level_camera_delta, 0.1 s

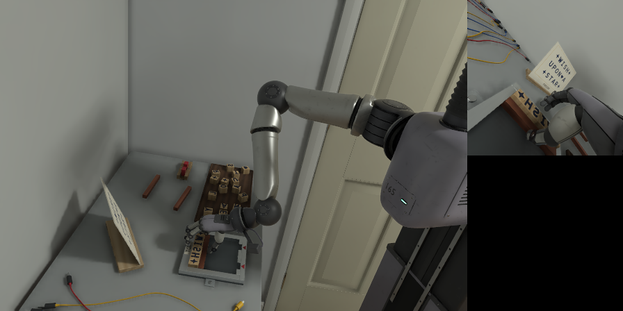R 5 664 714, -34 94 3, -94 -34 8, 47, tips 12 10 105, 20 69 106, 6 69 106, -8 34 55. Base. Camera 1495, 7 48 88, 99 -14 0

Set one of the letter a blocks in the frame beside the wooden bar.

R492501501500500500510t500495500i500505500m500505500r500500500 B500500500
